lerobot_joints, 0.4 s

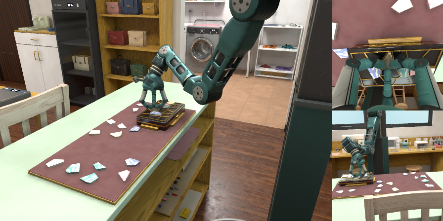R joints 28 21 98 43 -110 112, 472 -126 63, 0 0 -100, -52 -85 0, 11, tips 0 -15 136, 12 7 137, -12 7 137. Torso joints 648. Base. Camera -40 799 506, 40 -83 -40, -90 -44 0
{"j1.pos": 27.6, "j2.pos": 21.1, "j3.pos": 98.0, "j4.pos": 42.9, "j5.pos": -109.7, "j6.pos": 112.5, "grip.pos": 8, "thumb_x.pos": 0.0, "thumb_y.pos": -14.6, "thumb_z.pos": 136.5, "index_x.pos": 11.8, "index_y.pos": 6.8, "index_z.pos": 136.6, "middle_x.pos": -12.0, "middle_y.pos": 6.9, "middle_z.pos": 136.7, "t1.pos": 648.2, "forward.pos": 0.0, "left.pos": 0.0, "turn_left.pos": 0.0}

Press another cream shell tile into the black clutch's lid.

{"j1.pos": 27.6, "j2.pos": 21.0, "j3.pos": 97.6, "j4.pos": 42.7, "j5.pos": -109.3, "j6.pos": 112.1, "grip.pos": 3, "thumb_x.pos": 0.0, "thumb_y.pos": -13.4, "thumb_z.pos": 135.3, "index_x.pos": 9.4, "index_y.pos": 5.0, "index_z.pos": 135.3, "middle_x.pos": -9.6, "middle_y.pos": 5.1, "middle_z.pos": 135.5, "t1.pos": 648.2, "forward.pos": 0.0, "left.pos": 0.0, "turn_left.pos": 0.0}
